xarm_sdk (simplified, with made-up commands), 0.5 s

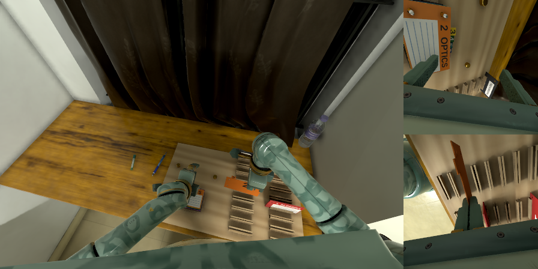R 312 -197 930, -10 5 -99, 92 -37 -11, 1. L 371 6 878, 54 -26 -80, 73 -31 60, 110. Base. Camera 96 -7 1541, 60 -5 -80, -9 -100 0
right.set_servo_cartesian([312.3, -196.6, 930.4, -173.4, -0.2, 68.0])
right.set_gripper_position(6)
left.set_servo_cartesian([370.8, 6.2, 878.4, 143.0, 1.4, 65.8])
left.set_gripper_position(848)
base.move(0.0, 0.0, 0.0)

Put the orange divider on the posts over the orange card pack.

right.set_servo_cartesian([377.3, -171.5, 931.6, -166.4, -0.2, 63.4])
right.set_gripper_position(0)
left.set_servo_cartesian([379.1, -33.6, 910.2, 121.4, 1.2, 62.7])
